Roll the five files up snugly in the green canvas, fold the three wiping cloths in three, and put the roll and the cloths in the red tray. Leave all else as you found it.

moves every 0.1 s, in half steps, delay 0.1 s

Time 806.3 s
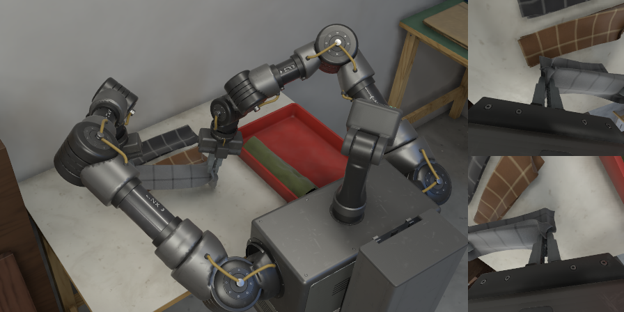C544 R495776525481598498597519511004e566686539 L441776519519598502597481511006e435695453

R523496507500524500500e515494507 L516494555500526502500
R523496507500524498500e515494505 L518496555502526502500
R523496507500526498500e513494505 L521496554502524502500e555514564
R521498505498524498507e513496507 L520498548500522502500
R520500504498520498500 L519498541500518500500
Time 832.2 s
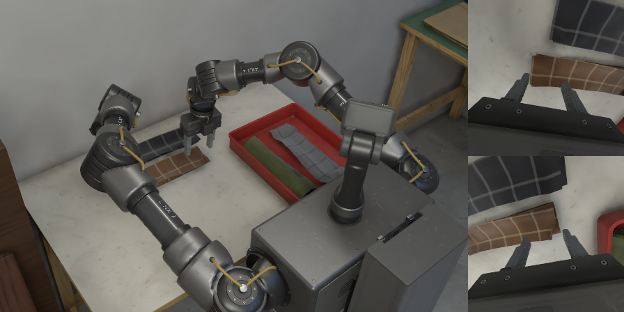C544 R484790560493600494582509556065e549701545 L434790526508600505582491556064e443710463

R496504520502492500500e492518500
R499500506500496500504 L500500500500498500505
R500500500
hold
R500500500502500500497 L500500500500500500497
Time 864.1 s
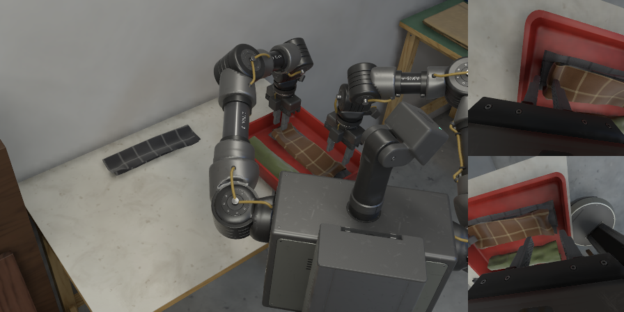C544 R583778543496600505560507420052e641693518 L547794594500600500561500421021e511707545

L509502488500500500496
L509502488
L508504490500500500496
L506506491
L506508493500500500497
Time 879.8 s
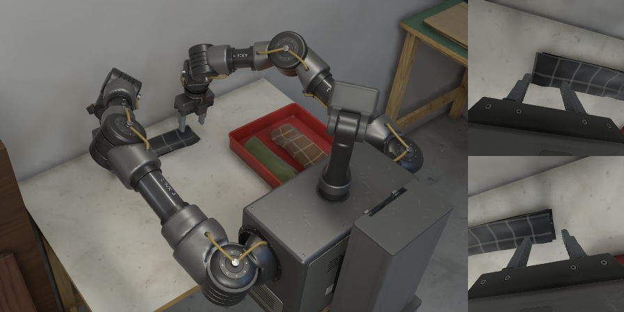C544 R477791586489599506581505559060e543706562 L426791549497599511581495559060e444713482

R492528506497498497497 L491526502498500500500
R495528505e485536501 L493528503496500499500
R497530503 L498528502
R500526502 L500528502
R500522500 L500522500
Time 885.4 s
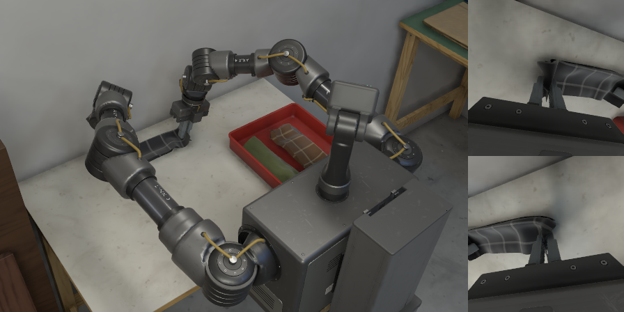C544 R471798584478597495578521559007e545716567 L430798553511597520578479559013e440720480

R506470493 L503470495
R508472494 L506470493
R508472492 L510472492
R508472492 L510472492
R510476492 L508478492
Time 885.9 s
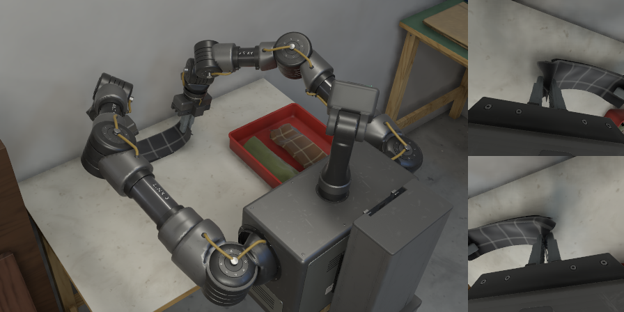C544 R472790582478597495578521559007e547711568 L431790552511597520578479559013e439715478

R510480492 L508480494
R507486495 L508486494
R503492497 L505490495
R502496498
R500498498 L500498500
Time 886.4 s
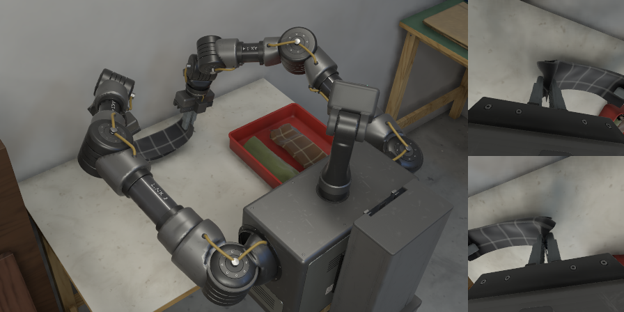C544 R474787581478597495578521559007e550707568 L433787550511597520578479559013e438712476

hold
hold
hold
R501496494500502500500 L501496496500502500500
R503490488498504500500 L499492494498504498500
R506484483498506500500 L498484491498506498500
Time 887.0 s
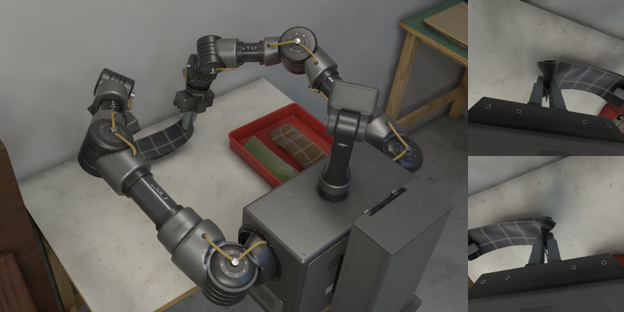C544 R474786580478597495579521558007e550707568 L433786550511597519579479558013e438712476

R507478477498508500500 L498478489498508500500
R510474472500512500500 L499474485498510500500
R510472463498512498500 L500472482498514500500
R511474459498514498500 L498474481498514500500
R510476457498514500500 L496474481498514498500
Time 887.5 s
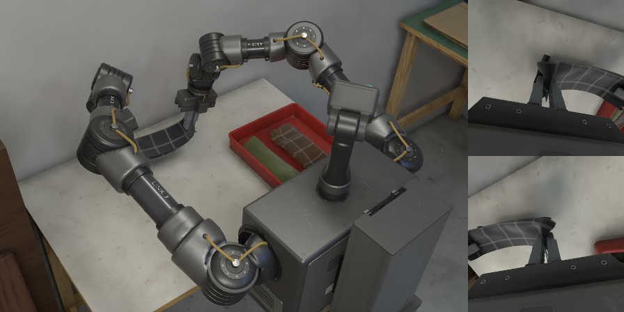C544 R476781574478598496583521551007e553703569 L432781547513598517583480552013e439708475

R512480456498516500500 L496480481498516498500
R512482454497518497500 L499482479498518500500e503476488
R511484451497518497500 L500484480498518500500e504472491
R512486447496518499500 L499484479498518500500e506474493
R512488447498518500500 L499486479498518500500e503482495
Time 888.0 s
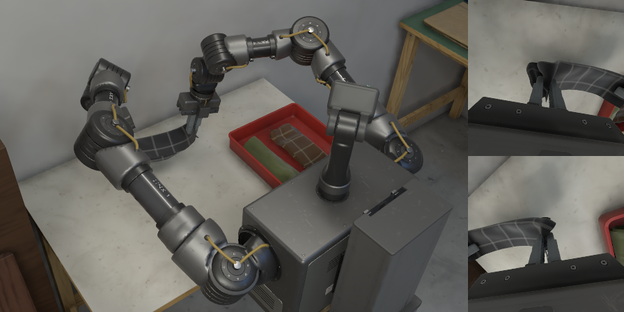C544 R479776563479598497590521538007e555700568 L432776542517598513589479540013e439703472

R511490449498520500500 L500490482496520499500e507486495
R509488449498520500500 L500490482496520499500
R510490447496520499500 L502490484498520500500
R510490447497520497500e493486486 L502490482498520500500
R508492446496520499500e489484483 L502492482498520500500
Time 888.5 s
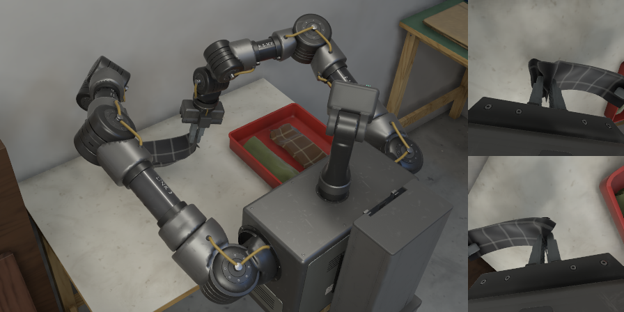C544 R481773549479598499595521522007e555698567 L432773537519598508595480524013e441699471

R508492446498520500500e490480481 L502494482498520500500
R508494446498520500500e491476477 L504494484496520499500
R508496446498520500500e487480477 L504494484496520499500
R507498450496520499500e486488480 L504496484498520500500
R504496454496518499500 L504498484498518500500
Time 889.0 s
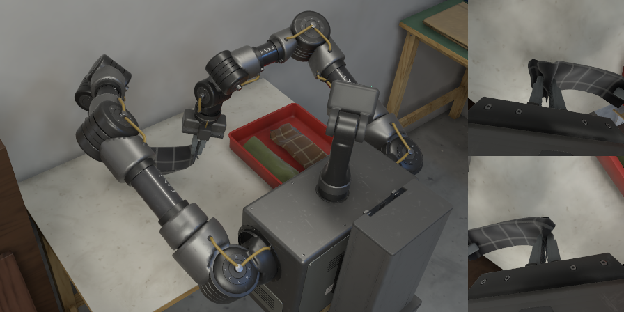C544 R483772537479598501598521506007e552693562 L432772533520598503597479509013e443696471

R503498460498516500500 L503500488498516500500
R502500472500512500500 L504498493498512500500
R502500482 L503498495500508500500
R502498490498504500500
hold
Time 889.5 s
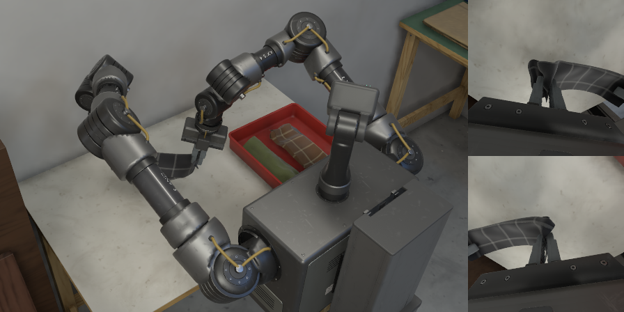C544 R484771527479598502597521492007e549691559 L433771530521598499598479496013e443694471

R500500500500500500500 L500500500
hold
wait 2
R500496500 L500496500
R500494500 L500492500
R500488500 L500488500
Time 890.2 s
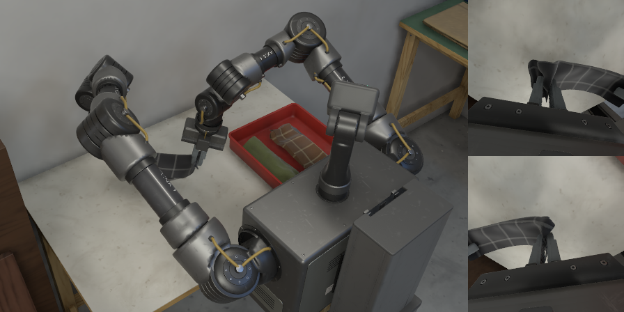C544 R484771527479598502597521492007e549691559 L433771530521598499598479495013e443694471

R500484500 L502484500
R500478500 L502480500
R502478498 L500478498
R502478498 L500478498
R500482500e508478490 L500482500
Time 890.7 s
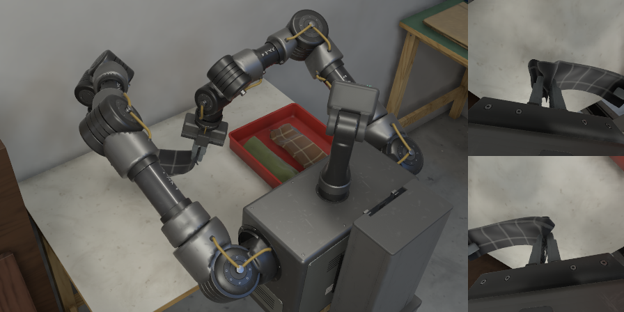C544 R484767527479598502597521492007e550689558 L433767530521598499598479495013e445691471

R498486500e509476488 L500486500
R500490500e507480487 L500492500
Re503490495 L500496500
hold
hold
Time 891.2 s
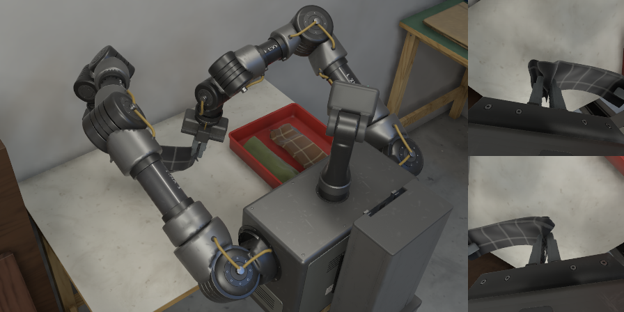C544 R484763526479598502597521492007e552684555 L433764530521598499598479495013e447690471

hold
hold
B500500498
B499500490
B497500479
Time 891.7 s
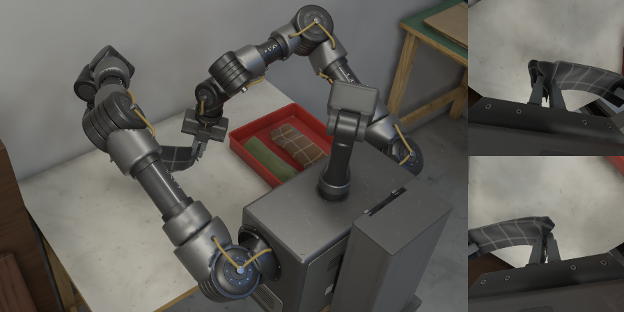C544 R485764527479598502597521491007e552684556 L433764531521598499598479495013e447690471

L503498503 B496500468
B494500457
B493500448
R502500500 L502500500 B492500439
R502498500 B492501433
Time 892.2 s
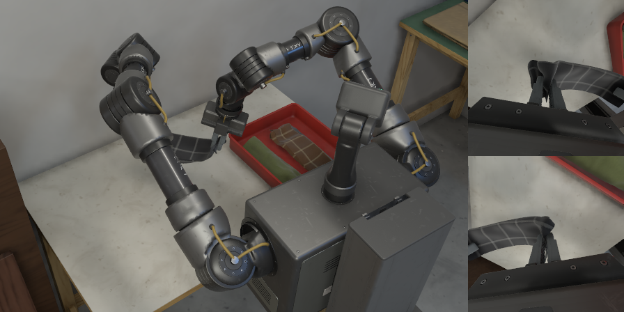C544 R500764536480598505595521477007e568684555 L450764547521598496596479481013e453690484

B491501427
R504498501 L504498501 B490501423
B489501419
R502500498500502500500 B489501419
L500498500500502500500 B489501419
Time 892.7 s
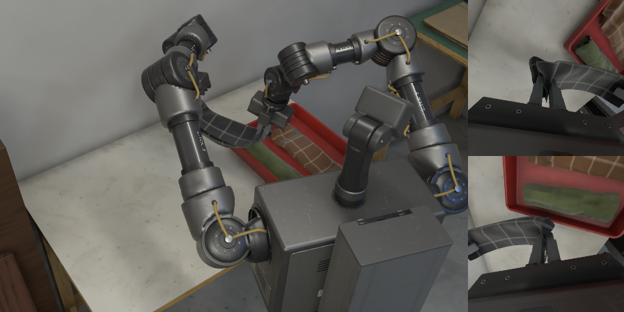C544 R531764546482598510585521452007e601684546 L486764571518598490587479455013e472690509

L500500500 B490501421
B490501423
B491501428
B491501436
R498498500 L496498499 B492500443
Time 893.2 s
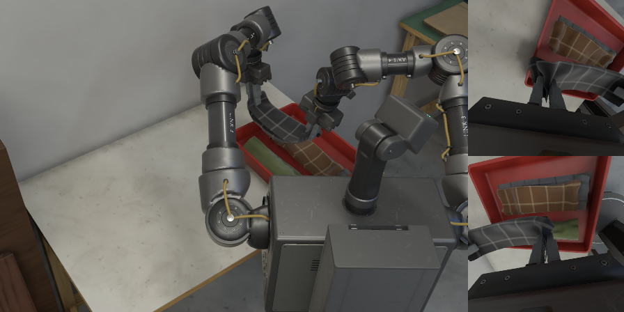C544 R565764548486598515568521429006e632684528 L529764584515598485570479432013e498690529

B494500452
B495500461
R498500502 L498502500 B496500471
R498500500 L498500500500498500500 B498500483
R496500499500498500500 L494500499 B500500493
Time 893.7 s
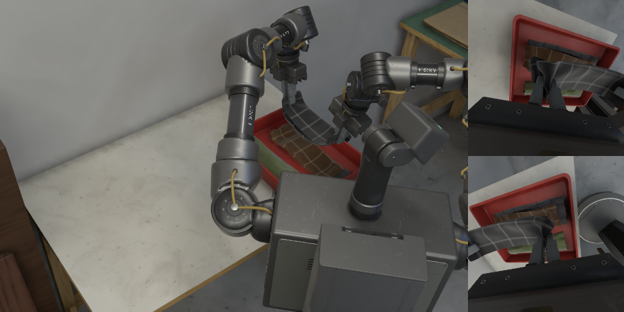C544 R582763545488598517556521420006e647684513 L551764586512598483559479422013e515690537

hold
hold
hold
L502498498
hold
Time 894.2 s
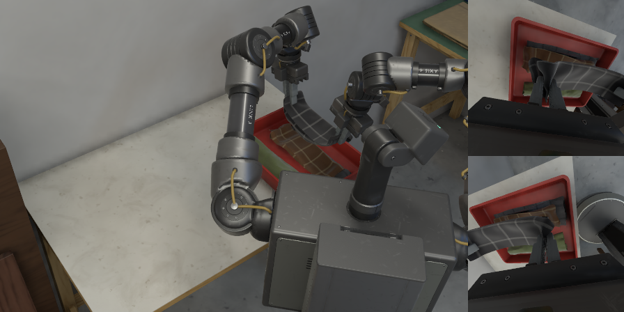C544 R582764545488598517557521420006e648684512 L552764586513598483560479422013e516690537

hold
hold
R500506502 L500506502
R501512506 L501512504
R502520511 L500520510
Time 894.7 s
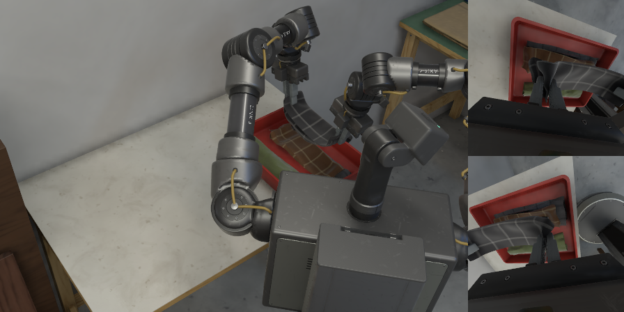C544 R582764545488598517557521420006e648685512 L552764586513598483560479422013e516690538

R501528513500498500500 L499528512500498500500
R499536514 L499536514
R499540514 L497540512
R500542510 L498542510
R500544508 L498542508
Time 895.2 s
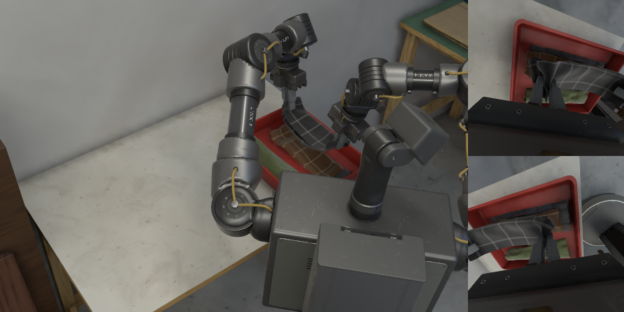C544 R582773548488598517558521421006e647690515 L551773589513598483560479423013e516695540

R501544504 L499544504500498500500
R500544502 L500544502
R498540498 L500540498
R499536496500498500500 L498536498
R499530496 L499530496
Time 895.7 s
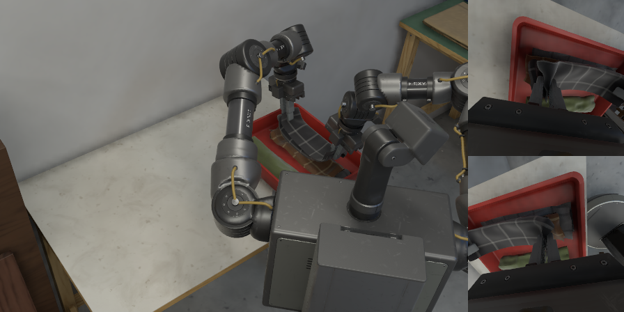C544 R582784549488598517558521421006e647697519 L551784590513598483561479424013e514702543

R499528496 L499528496
R499524496 L499524494
R499522494e499508504 L499522494
R499518494 L499518494
R499514494 L499514494
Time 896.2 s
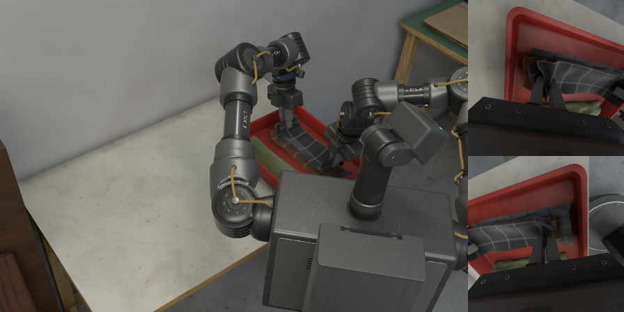C544 R582790548488598516558521421006e646702521 L551790589513598483561479423013e511705545

R501510494 L499510496
R501506496
L500502498
L500500498
hold
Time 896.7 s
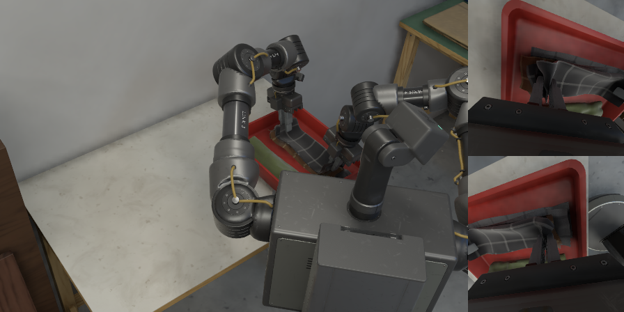C544 R582792547488598516558521421006e646703522 L551792588513598483561479423013e510707545

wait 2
R503500497500502500511 L497500503500500500514
R506502491500502500524 L494502507502500500518
R509502488495500497500 L492502510507500506500
R509502486488500491526 L491502512512500509528
R509502488484500488500 L491500512516500512500
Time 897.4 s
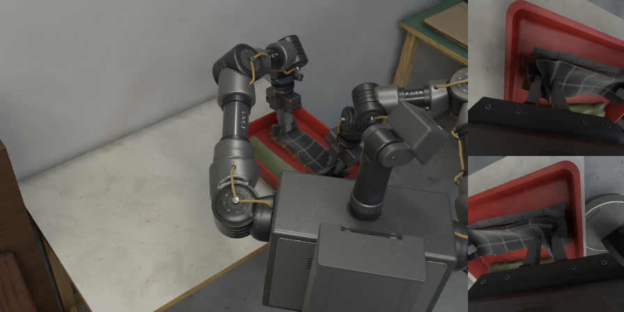C544 R583792545488598515558519421028e647703522 L550793589512598485561481423027e510707545

R508500490484500488500 L492500510514500511500
R503496495 L495496505508500508500
R502492498497500497500 L500492502
R500486500 L500484500
R500476498 L500476500
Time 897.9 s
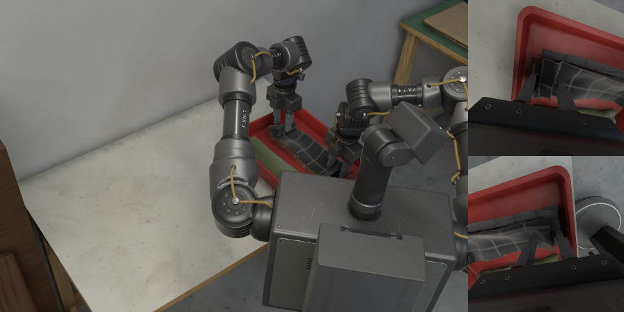C544 R584792544495600506559507420040e643702522 L548792591504600494562493422041e511704544

R500464498 L500464500
R500454498500500500507 L500456498500500500506
R497452495 L495452497
R492458490500500500512 L489456495500500500512
R488468489 L485466495
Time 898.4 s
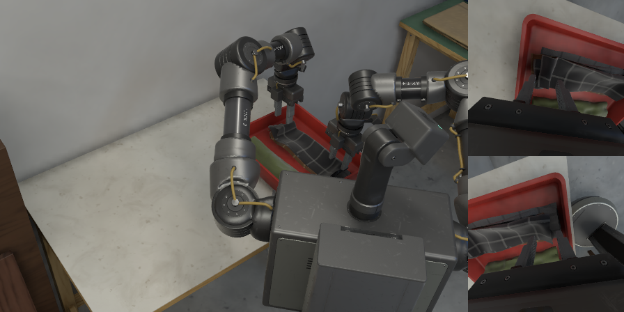C544 R584783543496600506559507420045e643696519 L548783591504600494562493422044e511699542

R490478490 L487478493
R495488493 L491490496
hold
hold
hold
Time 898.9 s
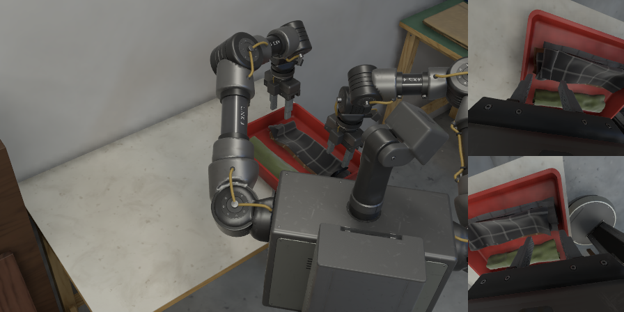C544 R582778541496600506559507420052e642693517 L545778590504600494562493422053e509696541

L505502495503500503496
L510504490505500503500
L518506485509500506500
L522510482510500508500
L528518477510500508500
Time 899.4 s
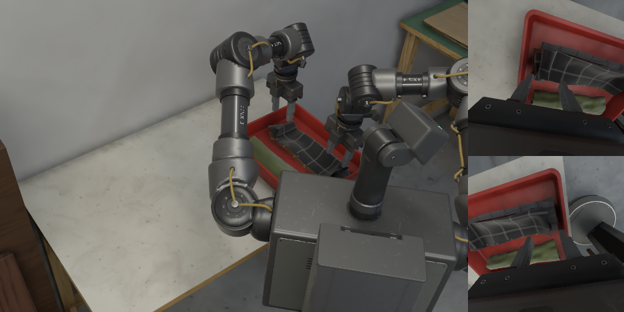C544 R582778541496600506559507420052e642693517 L547779588502600497562497422053e508695540

L528522477508500508496
L525528479507500506500
L523532481503500503496
L518534484
L515534487500500500496
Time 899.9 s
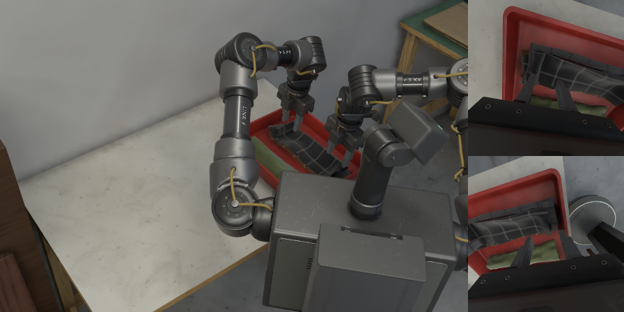C544 R583778541496600506559507420052e642693517 L554785583496600504562506422041e511696541

L510536492
L507538495500502500496
L502532498
L500526498500500500496
L500518500
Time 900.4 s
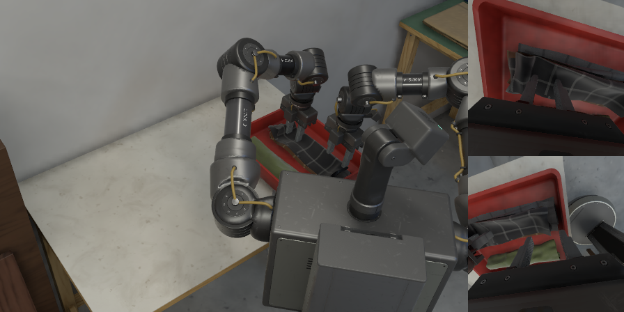C544 R583778541496600506559507420052e642693517 L556794581496600504562506421033e512702543

L500512500500500500496
L498504502
L497500505
L494500507
L494500507500500498511
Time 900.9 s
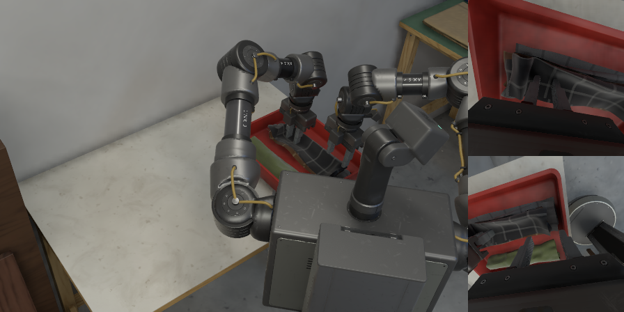C544 R583778541496600506559507420052e642693517 L556796582496600504562506422025e512703544

L492500508
L492498508500500500520
L492498508
L494498509500500500509
L494500509
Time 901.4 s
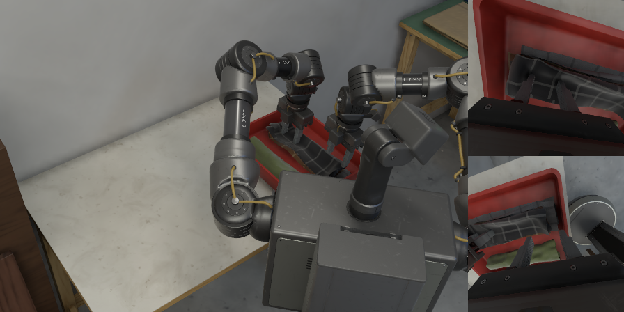C544 R582778541496600506559507420052e642693517 L554796583496600504562506422045e512704544

L494500509500500500508
L492500508
L494500507502500500505
L495500505
L497498503500500500500
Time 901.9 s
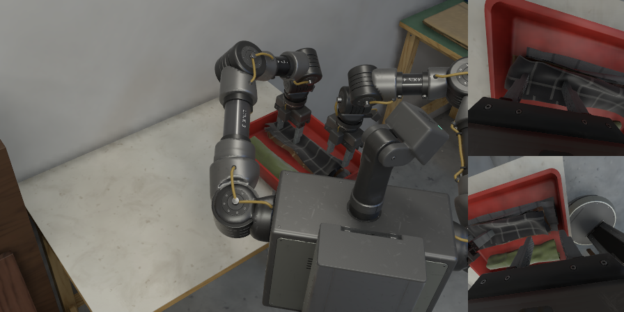C544 R583778541496600506559507420052e642693517 L552796586496600504562506422067e511704544

L497498503500500500497
L500500502500500500490
L500500500500500500490
L500500500500500500506
hold
